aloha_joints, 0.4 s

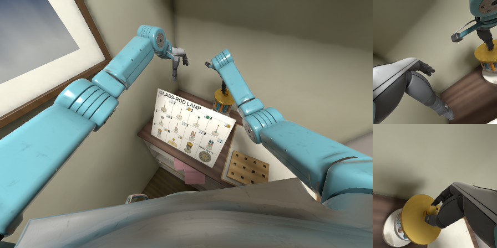R joints 52 8 -21 63 -15 -101 74, 600 -304 251, 0 0 -100, 37 -93 0, 14, tips 15 26 124, 16 66 126, 7 45 63. L joints 76 -7 -48 40 47 -57 -1, 656 -57 355, 10 -11 -99, -80 58 -15, 96, tips 15 12 123, 21 -106 124, 4 -106 125. Torso joints 455. Base. Camera 100 -10 701, 57 -8 -82, -14 -99 0
[1.327, -0.128, -0.830, 0.691, 0.815, -0.994, -0.009, 1.00, 0.015, 0.012, 0.123, 0.021, -0.106, 0.124, 0.004, -0.106, 0.125, 0.912, 0.143, -0.366, 1.095, -0.266, -1.756, 1.286, 0.15, 0.015, 0.026, 0.124, 0.016, 0.066, 0.126, 0.007, 0.045, 0.063, 0.455, 0.000, 0.000, 0.000]

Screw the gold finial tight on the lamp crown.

[1.327, -0.129, -0.830, 0.690, 0.814, -0.993, -0.009, 1.00, 0.015, 0.012, 0.123, 0.021, -0.106, 0.124, 0.004, -0.106, 0.125, 0.745, 0.393, -0.357, 1.420, 0.229, -1.432, 0.548, 0.18, 0.015, 0.025, 0.124, 0.015, 0.069, 0.126, 0.007, 0.044, 0.069, 0.456, 0.000, 0.000, 0.000]
